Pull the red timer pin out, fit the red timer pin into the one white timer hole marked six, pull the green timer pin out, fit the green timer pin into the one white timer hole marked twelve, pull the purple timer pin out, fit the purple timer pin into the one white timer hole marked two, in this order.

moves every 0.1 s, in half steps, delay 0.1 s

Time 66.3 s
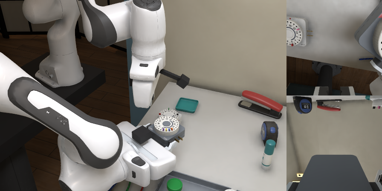C534 R513659432575500566434500575074e385582408 L503647452501600500477500403014e443558546

L526488413499512502500
L535496413499510502500
L534504429500508500500
L525510448500506500500
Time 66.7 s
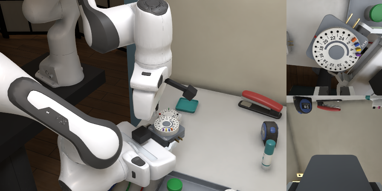C534 R513659432575500566434500575074e385582408 L509645433500600501469501405014e450571533

L515518472
L506524490
L501518498
hold
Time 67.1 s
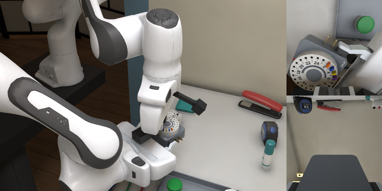C534 R513659432575500566434500575074e385582408 L512649428500600501467501406014e452577530

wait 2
L500500500
L500502500
L500508500498500499500
L500512500
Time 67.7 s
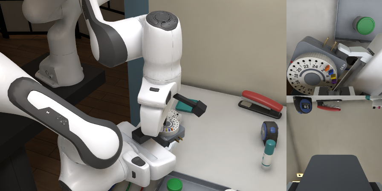C534 R513659432575500566434500575074e385582408 L512650427500600500467500406014e452576530

L500512500
L500508500
hold
hold
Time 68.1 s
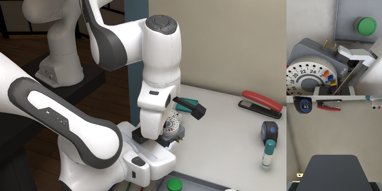C534 R513659432575500566434500575074e385582408 L512651428500600500467500406014e452577530

L500500500500502500486
hold
hold
hold
